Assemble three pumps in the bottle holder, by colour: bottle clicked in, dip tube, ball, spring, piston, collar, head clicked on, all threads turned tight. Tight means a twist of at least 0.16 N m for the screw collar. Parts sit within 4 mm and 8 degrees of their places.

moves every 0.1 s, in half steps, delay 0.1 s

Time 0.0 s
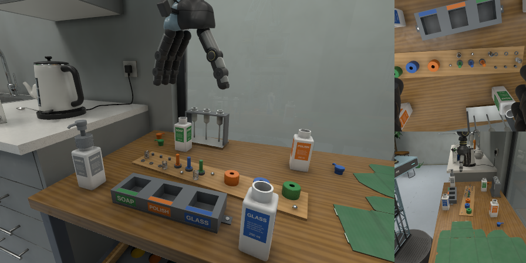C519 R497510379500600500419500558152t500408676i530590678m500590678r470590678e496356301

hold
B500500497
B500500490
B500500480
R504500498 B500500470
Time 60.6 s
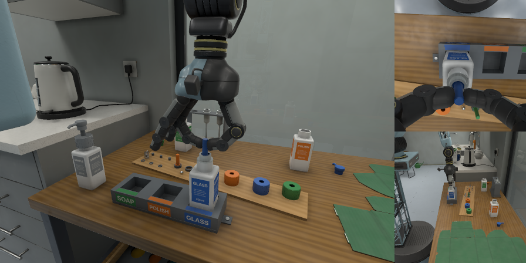C519 R504543346496600502407495536006t500482657i530601674m500512659r470599675e498363313

hold
Rt500503499m500495498
R500502500t500499500m500499500
Rm500501500
hold
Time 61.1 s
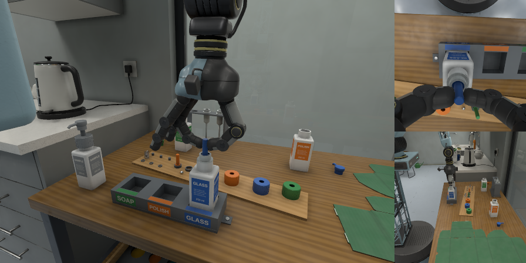C519 R504543346496600502407495536008t500482657i530601674m500513660r470599675e498363313

Rt500499499m500501499
Rm500501499
Rt500495500i500502499m500505500r500502499
R500496500t500492500i500512492m500509500r500513492
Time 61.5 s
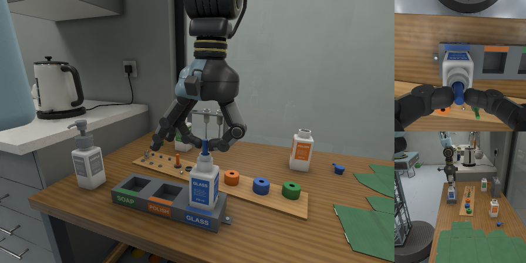C519 R504543346496600502407495536011t500480657i530601674m500514660r470599675e498363313

R500480500t500494501i500514491r500515491
R500464500t500498500i500514490m500504500r500514490
R500458498i500513490r500511492
R500464500t500501500i500510492r500510492
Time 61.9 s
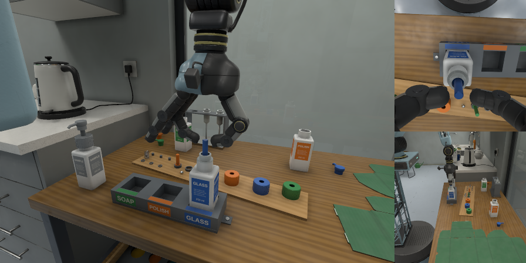C519 R504540346496600502407495536025t500474657i530614666m500522660r470614666e496360310

R500480502t500501501r500511491
Rr500505496
Ri500501499r500503497
hold
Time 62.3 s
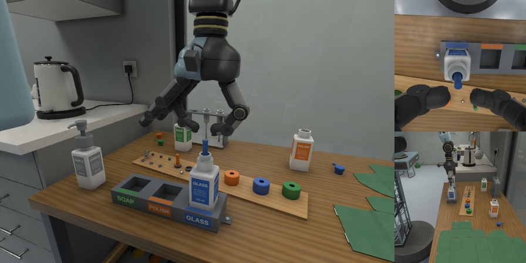C519 R504535346496600502407495536024t500475658i530624657m500522660r470623658e494357306

Rr500503498
Rr500504496
Ri500502498m500501501
Rt500492508m500508508
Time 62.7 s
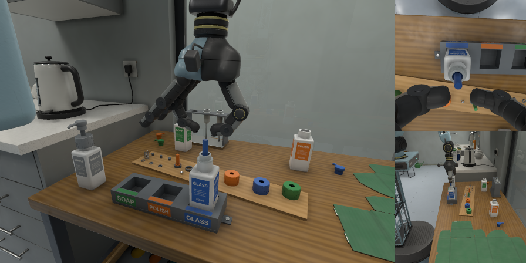C519 R504535346496600502407495536024t500475658i530623658m500522660r470624658e494357306

Rt500472519m500529518
Rt500451519m500545518r500500501
Rt500446510m500551509
Rt500460501m500536501
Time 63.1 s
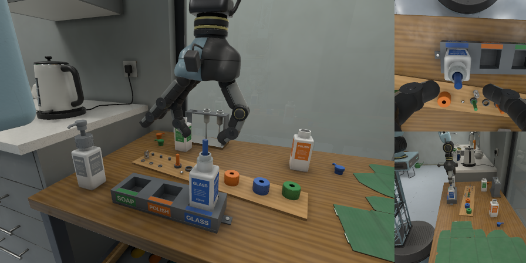C519 R504535346496600502407495536076t500451676i530623659m500550678r470626656e494357306

Rt500475496m500523497
Rt500488497
Rm500505499
R504500501t500500499i500502498m500498500
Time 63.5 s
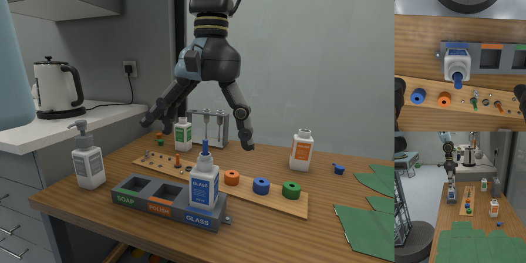C519 R504535346496600502407495536152t500409676i530623659m500589678r470624658e494357306

R521500509500510500500t500505500m500493500
R543500520498522500500t500508500m500490500
R556500529498530498500t500509500m500490500
R561500532498532498500t500510500m500490500e505514520
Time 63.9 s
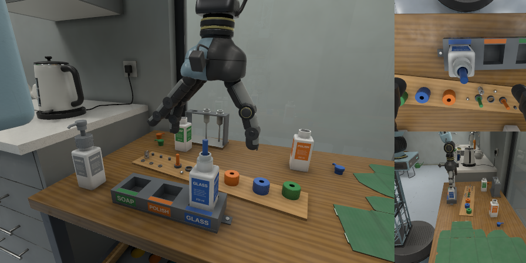C519 R509535348496600502410495543146t500413676i530622659m500583678r470624658e496358307

R561500532498532498500t500509500m500490500e507516521
R561506530498532498500t500508500m500490500e513518522
R560514528500534498500t500506500m500490500e516524528
R556524529500536498500t500506499m500489500
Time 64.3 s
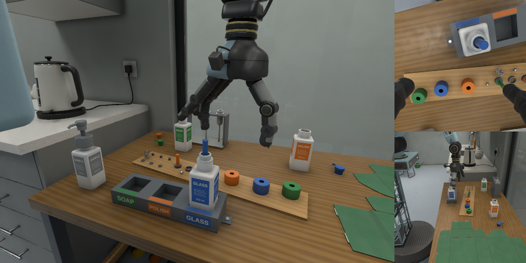C519 R521535355497600501422497563122t500424677i530622659m500570678r470624658e498362311

R550534528500536498500t500507499m500489500
R548542524500536498500t500508499m500489500
R541550521500536498500t500509500m500489500
R535554518500534498500t500509500m500488500
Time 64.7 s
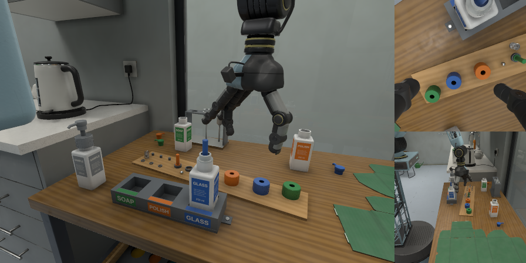C519 R532542360498600501441498581101t500432676i530622659m500557678r470624658e503369318

R528560516500532498500t500509500m500488500
R528560514500532498500t500509500m500488500
R528562512500532498500t500509500m500495500
R528560512500530498500t500509500m500496500
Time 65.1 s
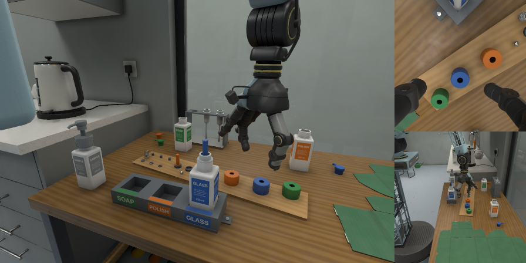C519 R539554364499600500463499593077t500442676i530622659m500542678r470624658e507379328

R522554511500526498500t500510500
R517542510500522498500t500511500
R511522507t500501500m500498500
Rt500502500i500502498m500493499r500499500
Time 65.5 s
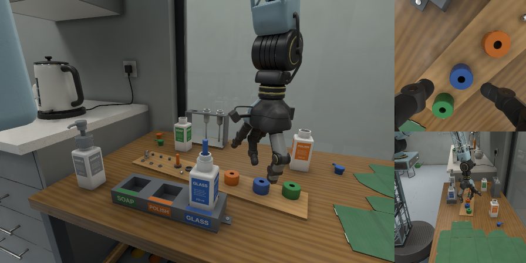C519 R544566366500600499483501599062t500454676i530622659m500539678r470624658e511390335

R500500500502500500500t500502500i500503497m500499500r500501499
Rt500505500m500501500
R500500500t500505500
Rt500502500i500503497m500499500
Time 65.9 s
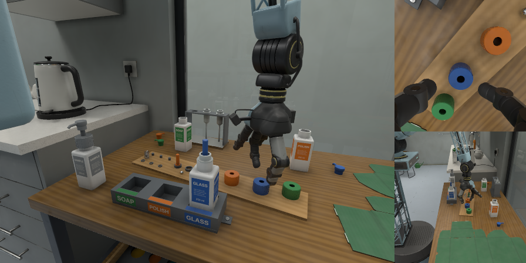C519 R544566366500600500483500599058t500455676i530621660m500536678r470622660e511390335

R500502500t500503500i500505496m500501500r500503497
R502518502
R503536504i500503497
R502544502
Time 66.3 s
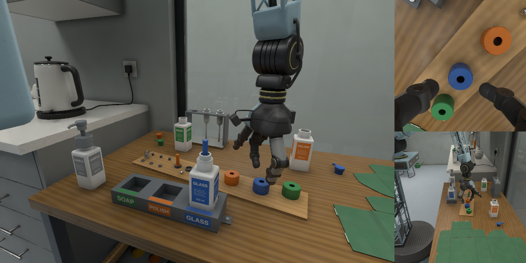C519 R545568367500600500483500599055t500459676i530624657m500537678r470623659e512391335

R500538502
R500530500
R500520500
R500512500
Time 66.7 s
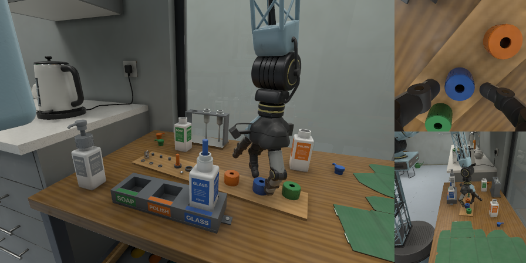C519 R545576367500600500483500599055t500459676i530625657m500538678r470622659e515398338

R500502500
hold
hold
hold
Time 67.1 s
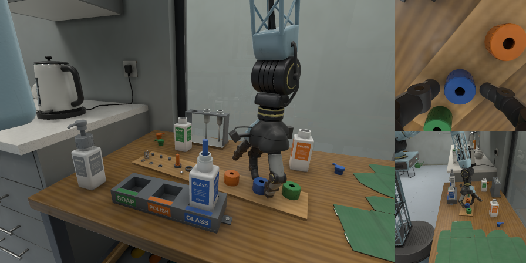C519 R545577367500600500483500599055t500459676i530625657m500538678r470622659e515399339

R500502500t500502500m500498500r500502498
R500504500t500506500m500495500
hold
Rt500506500m500495500r500503497
Rt500506500m500495500
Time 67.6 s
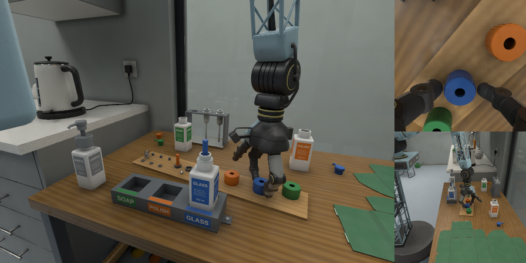C519 R545578367500600500483500599046t500464676i530625657m500533678r470621660e516400339

Rt500506500m500495500
Rt500506500m500495500
R500496500t500501500m500499500
R498472498500492500500t500505498i500497502m500492498r500502498
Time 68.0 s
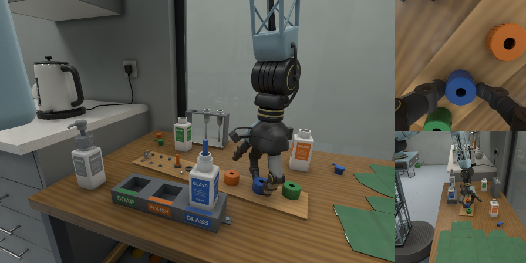C519 R545577367500600500483500599038t500469677i530625657m500530679r470621660e516399339

R494442497500482500500t500509497i500493506m500485495r500499501
R485414492500458500500t500512496i500493506m500481494r500495504e469428466
R476400487500436500500i500492506r500493506e469416450
R472394488500424500500i500492506r500492506e473412437
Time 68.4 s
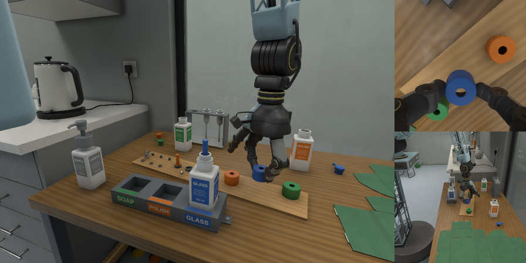C519 R543564366500600501463499593035t500470676i530618662m500528678r470617664e512391334

R474394483498420500500i500492506r500493505e476416429
R474394483498420500500t500511497i500492505e477420422
R472394484498420500500i500492505m500482494r500499501
R472396484498420500500i500492505
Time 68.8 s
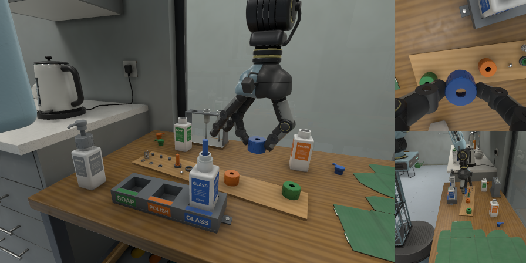C519 R537542363500600500419500558035t500470676i530608669m500529678r470607671e507373320

R469402482498420500500i500492505
R459416477498420500500i500492504
R448430473500420500500
R433452465500420500500
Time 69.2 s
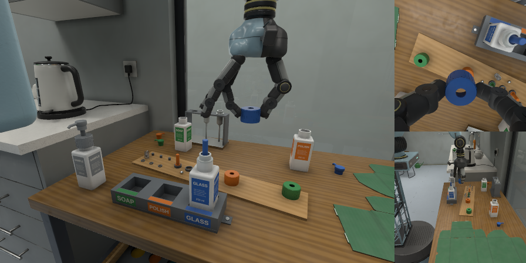C519 R530523359501600500400501504035t500470676i530599675m500528678r470608670e501359303

R422472458498420500500i500497501
R411488454498420502500
R411502454498424502500
R430532463498444502500
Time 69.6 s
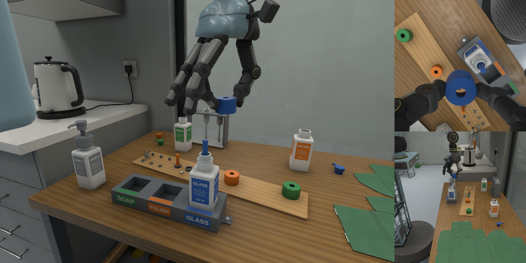C519 R513518350500600500414501448035t500470676i530595676m500528678r470608670e496351291

R454560476498464500500
R479570493500484502500
R494560497
R500548498500500500500
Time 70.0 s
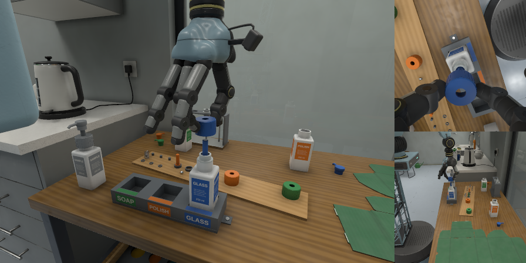C519 R505529346500600500429500430035t500470676i530595676m500528678r470608670e497354296

R500542500
R498526502
hold
R502498498
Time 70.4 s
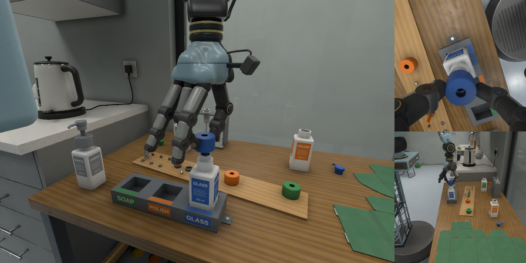C519 R504536346500600500429500430035t500470676i530595676m500528678r470608670e500359304

hold
hold
hold
hold
R502506502501500504500
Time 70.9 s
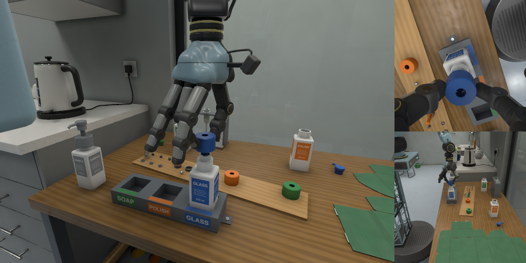C519 R505536346500600500429500430035t500470676i530595676m500528678r470608670e500359304

R504512501499500506500
R504510501499500506500
hold
R498500500
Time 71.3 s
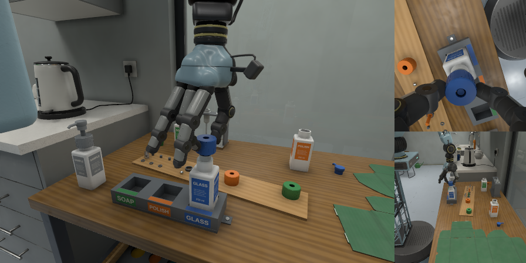C519 R505538346497600499428497430035t500470676i530595676m500528678r470608670e504361304

R498502500
R500504500
R498504500
R498504500
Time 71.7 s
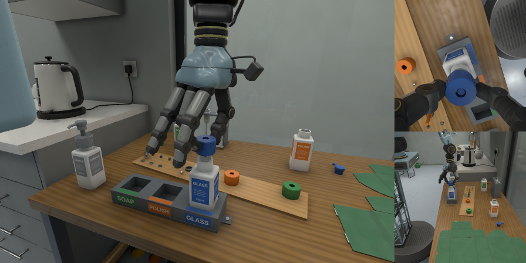C519 R505538346497600499428497430035t500470676i530595676m500528678r470608670e505361304

R500506500
R502508500
R500508500
R500504500
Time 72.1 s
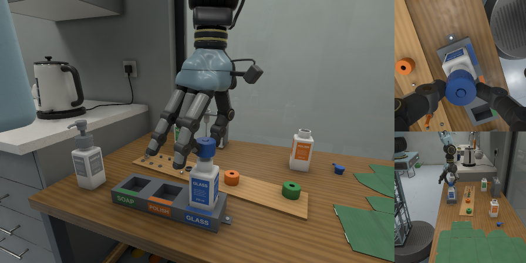C519 R505540346497600499429497430035t500470676i530595676m500528678r470608670e505362305

hold
hold
hold
R503504495507500507500e520502485
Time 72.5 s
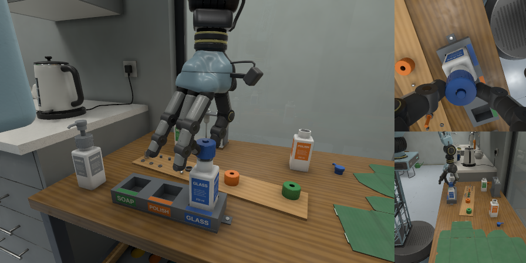C519 R505540346497600500429497430035t500470676i530595676m500528678r470608670e505362306

R507506493512500513500
R511506490514500514500
R507506495512500511500
R500506498507500507500
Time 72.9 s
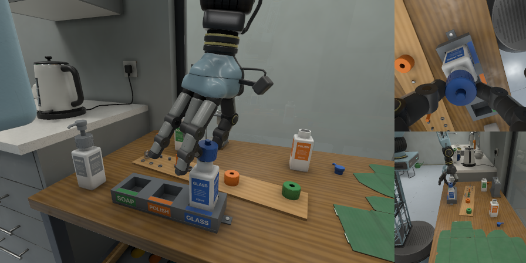C519 R506541345489599507429497430035t500470676i530595676m500528678r470608670e512364300

R496504503
R497502505500502498500
R495502505493508493500e466494535
R493504505487518490500
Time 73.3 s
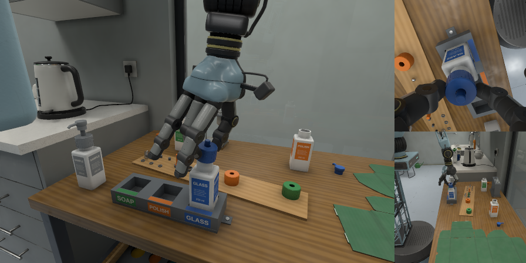C519 R506542346488599508428497431035t500470676i530595676m500528678r470608670e516365298

R495504507486530490500e444494552
R497504504488540489500e451496543
R498504500491546493500
R500504500495550497500
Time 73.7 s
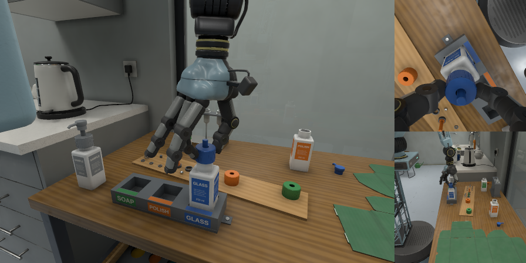C519 R505543346496600501414497449035t500470676i530595676m500528678r470608670e507364307

R500504500500552500500
R500504498500554500500
R500504498500552500500
R498504500500550500500
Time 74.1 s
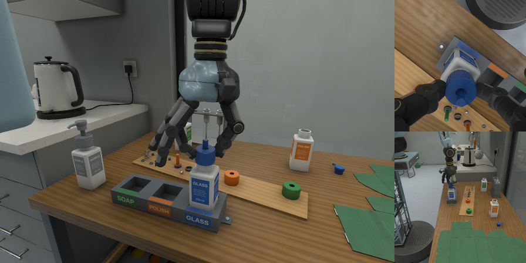C519 R505544346497600501401497485035t500470676i530595676m500528678r470608670e502364311

R500504500500546500500
R500502498500538500500
R500502500500522500500
hold
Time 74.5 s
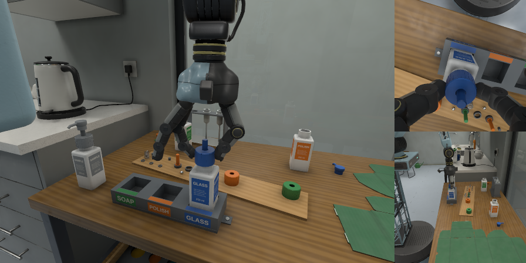C519 R505545346498600502401497516035t500470676i530595676m500528678r470608670e499364314

hold
R500502500500524500500
R500502498500554500500
R500502498500580500500
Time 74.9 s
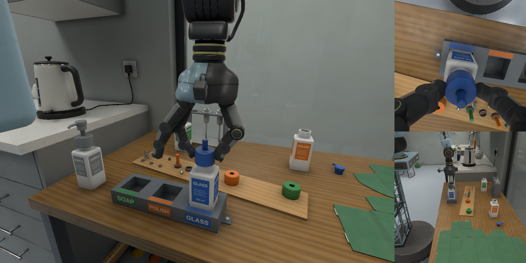C519 R505545346498600502404497528035t500470676i530595676m500528678r470608670e498364314

R500502498500598500500
R500502500500606500500
R498502500500608500500
R498502498500608500500
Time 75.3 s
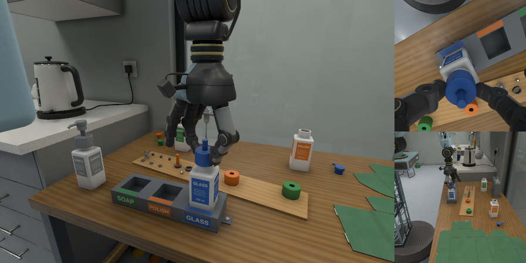C519 R505545346500600503444498583035t500470676i530595676m500528678r470608670e492363318

R498502500500608502500
R498502500500608502500
R498502500500608500500
R498502500500606500500e452506531
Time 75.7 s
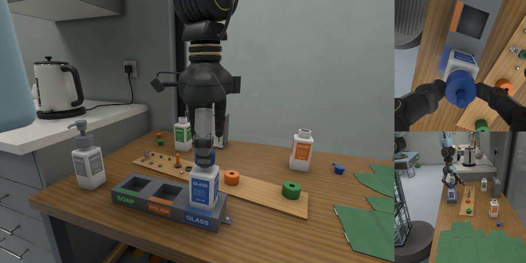C519 R505545346502600502519498598035t500470676i530595676m500528678r470608670e485363322

R498502500500606500500
R498502500500606500500
R498502500500608500500
R498502502500608500500
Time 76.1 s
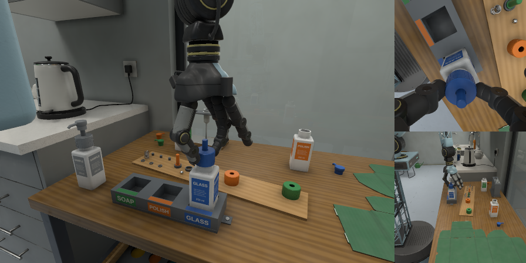C519 R505545346503600500582498557035t500470676i530595676m500528678r470608670e474364328

R498502502500606500500
R498502502500604500500
R498504500500602500500
R500504502500600500500e438528537
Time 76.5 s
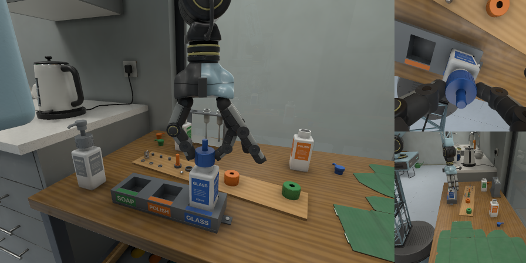C519 R505545346502600498599498484035t500470676i530595676m500528678r470608670e463368335

R500502502500598500500
R498502502498596500500
R500504500498596500500
R500504500500598500500
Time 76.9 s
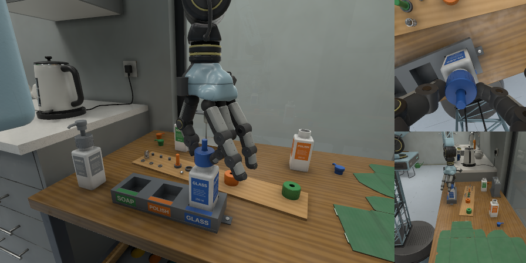C519 R505545346500600497557497418035t500471676i530595676m500528677r470608670e449374342

R500502500500598500500
R500502500500592500500e468526520
R500504500500580500500
R500502500500560500500
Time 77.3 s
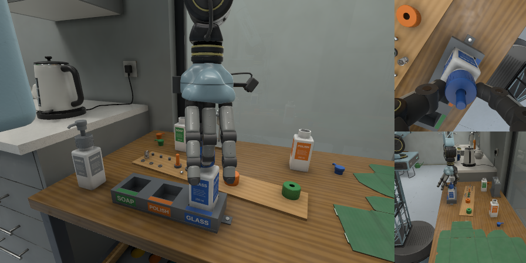C519 R505545346499600497501497400035t500471676i530595676m500528677r470608670e444378346

R500502500500530500500
hold
hold
R500504500t500509498m500484496
R500504500500500502500t500504499m500493498
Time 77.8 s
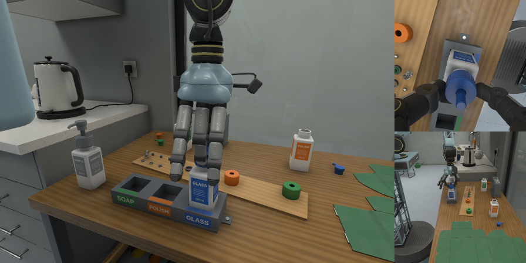C519 R505545346498600498481497402035t500471676i530595676m500528677r470608670e441379347

Rt500499500m500500501
Rm500501500
R500504498t500499500
R500504498500494500500t500499500m500500499
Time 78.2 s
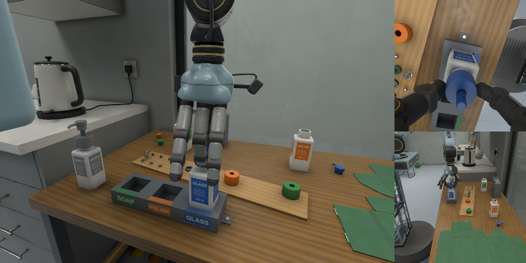C519 R505545346498600498480497402038t500469676i530595676m500531678r470608670e442380347

R500502498500472500500t500498500m500501500e504498499
R500502500500446500500t500493500i500507497m500506500r500504497
R500500500500424498500t500491500i500518490m500508500r500509493
R500498500500412498500i500520488m500506500r500509493
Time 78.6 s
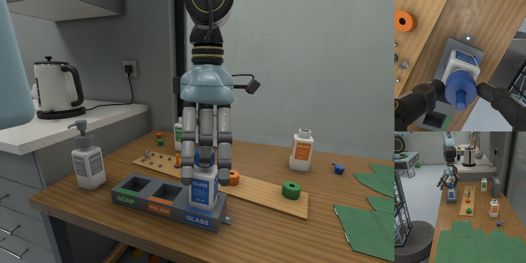C519 R505546346498600497506497400046t500465676i530599674m500534678r470610669e443379347

R500496498502406500500t500497500i500518488m500502500r500511491
R500498498502404500500i500512491r500509493e539474477
R502498500500404500500i500509493
R500498498500404500500r500503497
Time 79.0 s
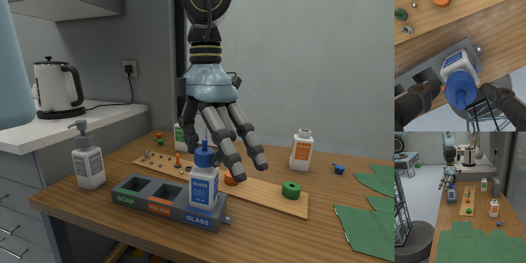C519 R505545346501600498567498426054t500460676i530620661m500538678r470623659e450374342

R500498500500404500500
R502498498500404500500i500501499r500501499
R500498500500402500500
R498498500500396502500
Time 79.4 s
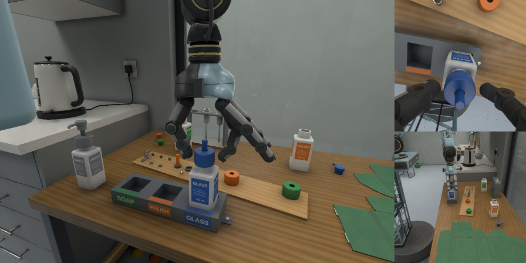C519 R505545346502600498599498487054t500460676i530624657m500538678r470625657e459369337

R502498498500392502500
R502498498500390502500
R500498500500390500500
R500498500500390500500
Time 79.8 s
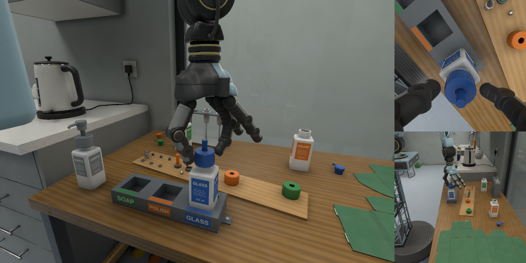C519 R505545346502600500579499561054t500460676i530624657m500538678r470625657e472365330

R502498500500390502500
R502498500500392502500
R502498500500392500500e532496480
R500498500500390500500
